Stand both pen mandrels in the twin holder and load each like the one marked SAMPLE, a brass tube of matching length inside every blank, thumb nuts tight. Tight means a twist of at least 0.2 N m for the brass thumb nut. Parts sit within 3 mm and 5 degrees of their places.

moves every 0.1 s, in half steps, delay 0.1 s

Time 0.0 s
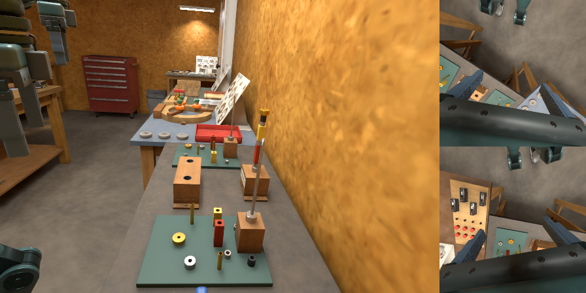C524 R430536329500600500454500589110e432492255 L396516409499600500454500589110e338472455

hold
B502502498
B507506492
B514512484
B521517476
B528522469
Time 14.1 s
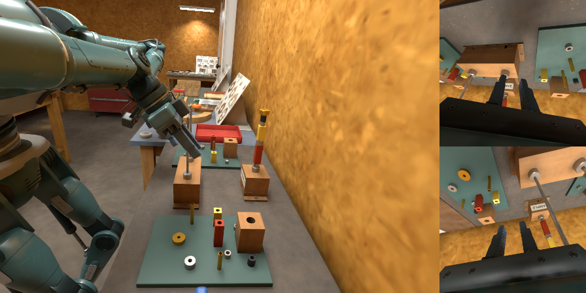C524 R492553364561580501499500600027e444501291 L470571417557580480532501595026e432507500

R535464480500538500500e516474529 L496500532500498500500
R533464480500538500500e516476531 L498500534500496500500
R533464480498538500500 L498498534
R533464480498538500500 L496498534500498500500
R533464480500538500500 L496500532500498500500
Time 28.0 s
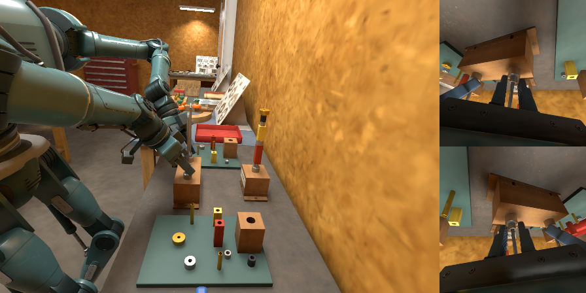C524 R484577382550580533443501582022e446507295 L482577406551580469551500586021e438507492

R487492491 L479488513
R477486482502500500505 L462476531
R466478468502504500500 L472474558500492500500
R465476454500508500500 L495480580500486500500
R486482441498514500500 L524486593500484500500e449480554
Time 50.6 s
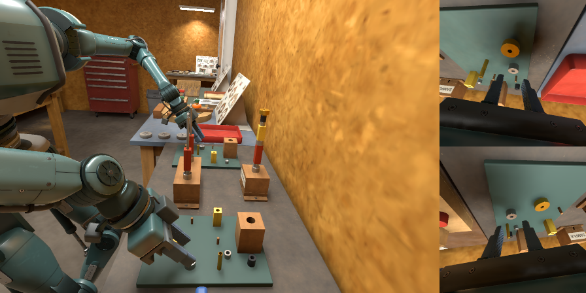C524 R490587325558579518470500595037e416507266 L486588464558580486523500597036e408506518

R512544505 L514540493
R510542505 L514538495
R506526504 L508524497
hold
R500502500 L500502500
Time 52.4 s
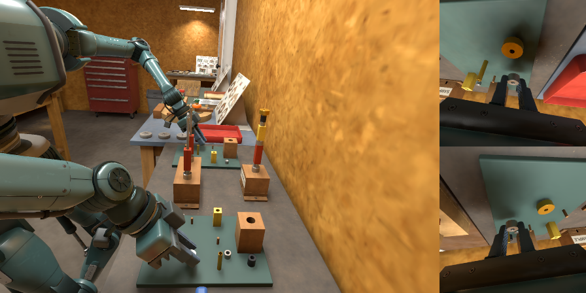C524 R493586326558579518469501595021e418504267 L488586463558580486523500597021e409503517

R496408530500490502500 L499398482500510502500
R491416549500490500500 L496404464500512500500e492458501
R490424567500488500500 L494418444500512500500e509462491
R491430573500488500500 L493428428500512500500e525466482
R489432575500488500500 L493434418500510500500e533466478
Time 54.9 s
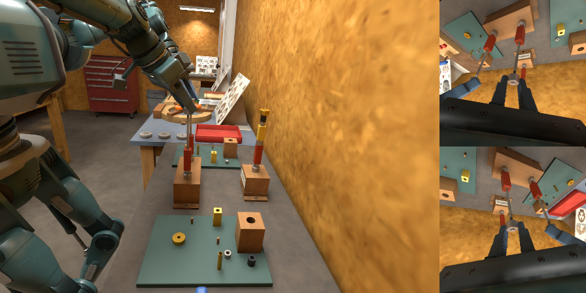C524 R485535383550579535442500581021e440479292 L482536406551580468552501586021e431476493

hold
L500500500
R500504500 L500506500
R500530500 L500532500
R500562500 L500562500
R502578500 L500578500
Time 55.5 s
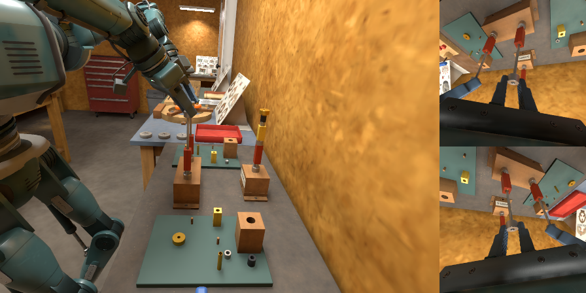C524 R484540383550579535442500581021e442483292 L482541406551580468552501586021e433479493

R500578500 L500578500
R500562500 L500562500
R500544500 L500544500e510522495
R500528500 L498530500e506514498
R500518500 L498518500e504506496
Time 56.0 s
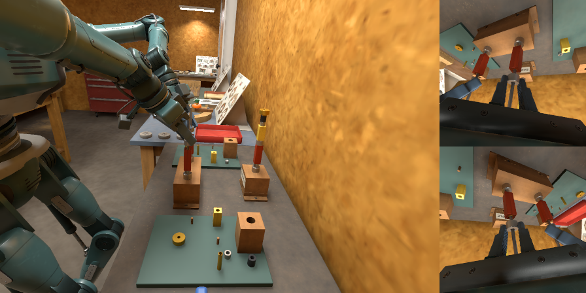C524 R485557383550579535442500581021e444491293 L482557406551580468552501586021e436488492

R500508500 L500508500e502504498
Le500502502
L500502500
R500502500
R500502500500500500510 L500502500500500500510
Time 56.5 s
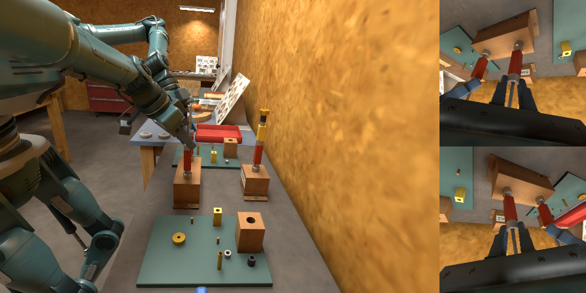C524 R485558383550579535442501581021e445492293 L482559406551580468552501586021e436488492

R500502500500500500509 L500502500500500500509
hold
hold
R496498498500500500503 L498498500
R481490485 L485492509
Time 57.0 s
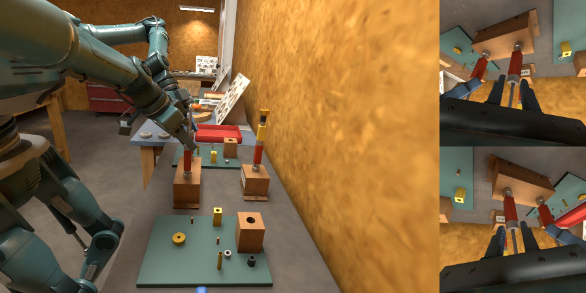C524 R484558383550579535442501581033e445492293 L482559406551580468552501586030e436488492

R466480468 L471484520500500500505
R470482444500504500500e458488447 L460482537500496500500
R489496423500510500500e450496441 L459488553500492500500
R516512413500512500500 L478506568500490500497
R536526409500512500496 L501524574500488500494
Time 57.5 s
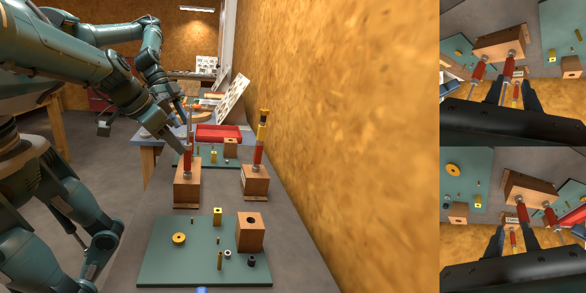C524 R480556366552579533446501584033e433491279 L474556418553579471547501588032e427488503

R544532409500512500500 L511534577500486502500
R546530407498514500497 L515534579500486502497
R544528407498514500500 L513534579502486500500e456514537
R544530409500514500497 L513536579502486500497
R544532409500514500500 L515540575500486500500
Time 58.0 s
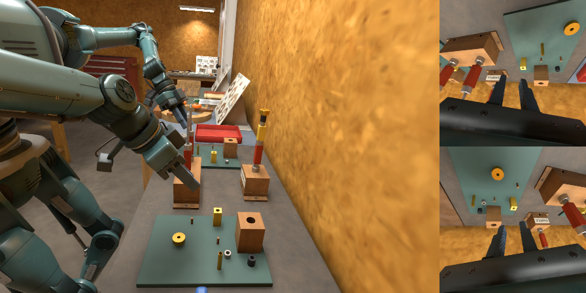C524 R492565342555579526457501590024e422496269 L477566439556580478536500593023e415493513

R544534411500512500500e479506487 L517548569500486500500
R545548427500512500500 L519560549502486500500
R542564445500514500500 L520570529502488500500
R532570470500512500500 L519562511500490500500
R522560493500508500500 L514548501500492500500
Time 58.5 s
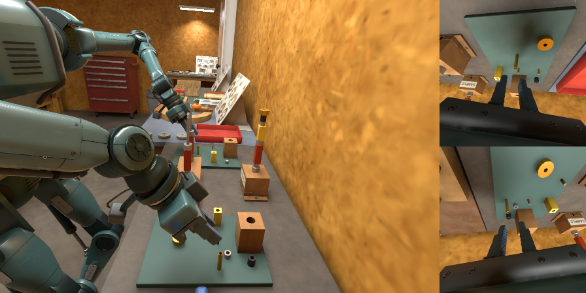C524 R503579324557579519468500595024e422501269 L482581450558580485525500597023e414502514

R510534503500504500500 L506526500
R504512502 L502508500500498500500
hold
hold
R504524502 L506522498
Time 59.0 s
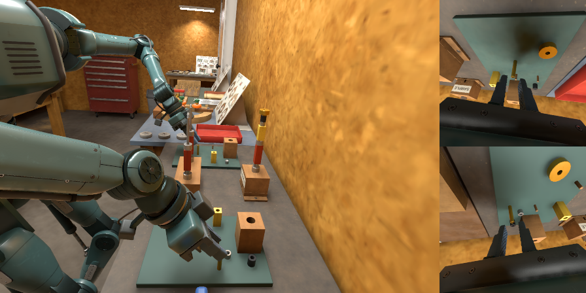C524 R505583324558579518469500595024e424503271 L483585450558580486523500597023e416504513

R508546503 L512542497
R508542503500502500500 L512540497
R506524504 L506524498
L502510498
hold
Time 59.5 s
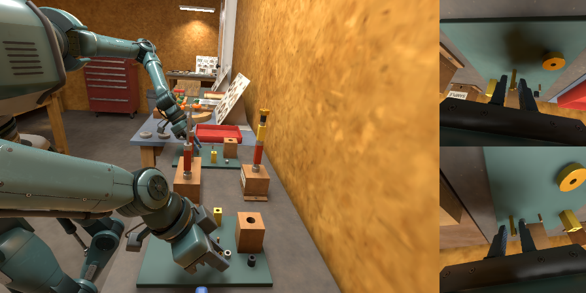C524 R506591325558579518470501595024e428507273 L485592449558580486523500597023e419508511

R500500500 L500500500
R500500500500500500482 L498500500500500500483
hold
hold
hold
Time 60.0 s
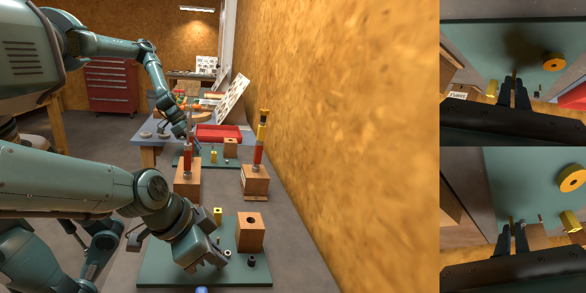C524 R506591325558579518470501595008e428507273 L485592449558580486523500597008e419508511

hold
hold
R500468500 L500472500
R500434502500498500500 L500444500
R495412512500494500500 L500422494500504500500
R488410527500492500500e485452491 L499416486500508500500
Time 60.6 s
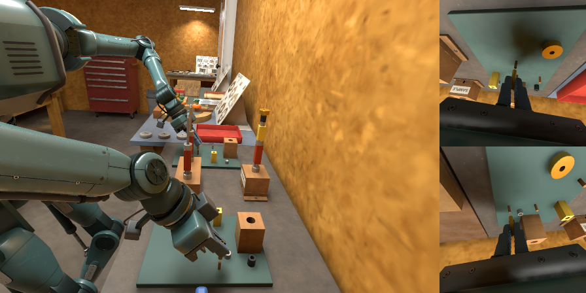C524 R506580326558579519468501595008e425502271 L485582449558580486524500597008e417503513

R483414545500490500500 L498414472500510500500
R476422562500488500500 L497420460500510500500
R473430570500488500500 L497426450500510500500
R473430572500490500500 L498426446500512500500
R473430572500490500500 L496424444500512500500
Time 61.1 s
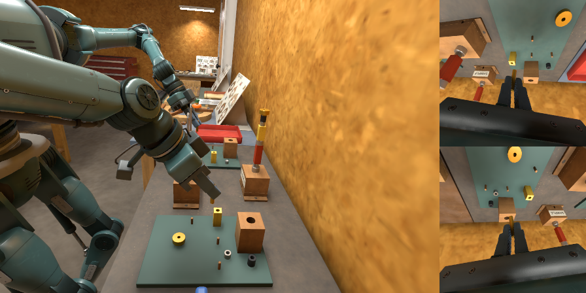C524 R500559342556579525459501591008e425493272 L484561438556580480533500594008e418492511

R471430572500488500500 L496426446500512500500e515454479
R471432572500488502500e518460525 L496426446500512500500e514454475
R471432572500488502500e520456531 L496426446500512500500e514456475
R473430572500488500500e520456533 L496426446498512500500e514458473
R473432572500488500500 L496428444498510500500
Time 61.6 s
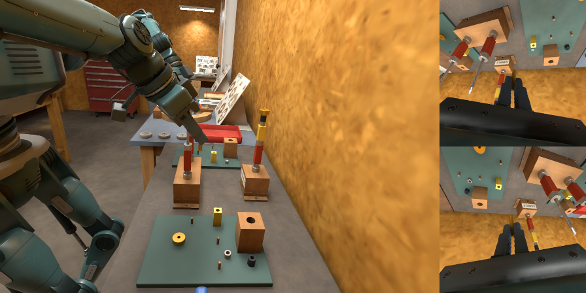C524 R492540362553579530450500586008e430482279 L483541423554580474543500590008e422480504

R471436574500488500500 L496434440500510500500
R469444576500490500500 L496442436500512500500
R473466570500492500500 L496466440500510500500
R478486560502492500500 L495488450500508500500
R488498535 L498498470
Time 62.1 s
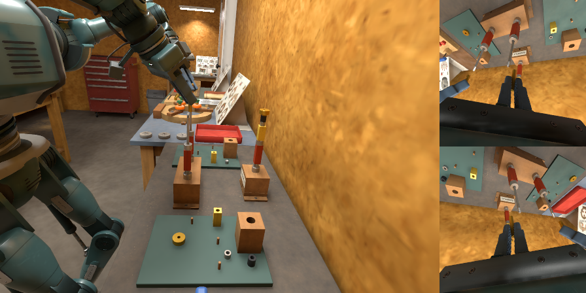C524 R485528381550579535442501582008e437474290 L482529408551580469551500586008e428473495

hold
hold
hold
R498504500 L500508500500500498500
R498508502 L502512498
R500510502 L502512498
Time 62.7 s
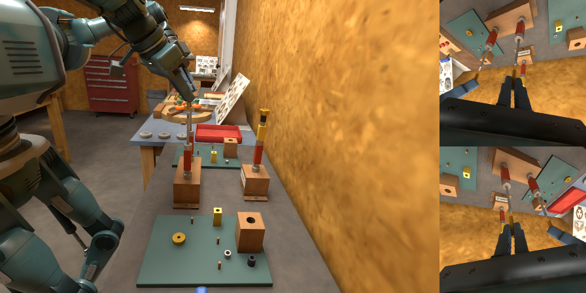C524 R484528382550579536442500581008e438474291 L482530407552580469552500586008e429473494

R500510500 L502510500
R500512500 L500512500
R500512500e500498504 L498512500
R500508500 L498508500
R500502500 L500504500
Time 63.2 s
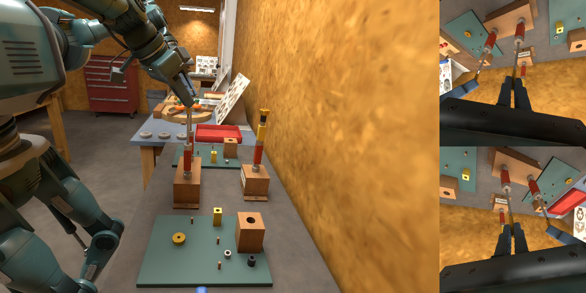C524 R484531382550579536442500581008e438475292 L482533406552580469552500586008e430475494

Le500496498
hold
hold
R500540500498500500500 L500540500
R500578500 L500578500
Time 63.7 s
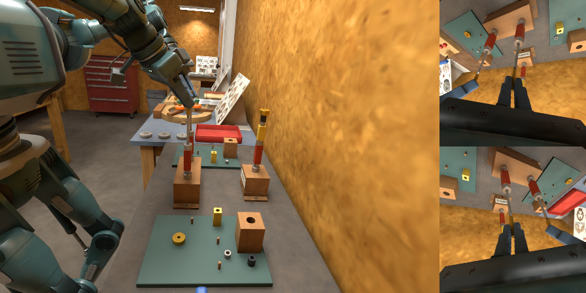C524 R484532382550579536442500581008e439476292 L482533406552580469552500586008e431476493

R500586500 L500584500
R500568500 L500566500e516530495
R498544500 L498544500e510520497
R498526500 L498528500e506512498
R500514500 L500514500
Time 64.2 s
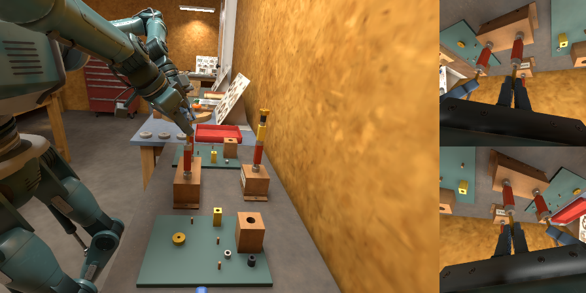C524 R484550382550579535442501581008e443484293 L482551406552580469552500586008e435483492

hold
hold
hold
R500502498500500502508 L500502500500500500508
hold
R502500500
